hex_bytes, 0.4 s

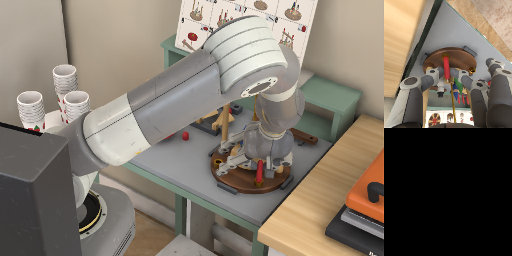R 180 991 1205, -5 91 41, -99 -8 6, 11, tips 0 -20 175, 30 95 176, 0 14 178, -30 94 176. Camera 1095, 1 59 81, 100 -2 0

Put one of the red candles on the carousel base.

7898206F4800800800C888007588028008B27A48008D28048008B57A6
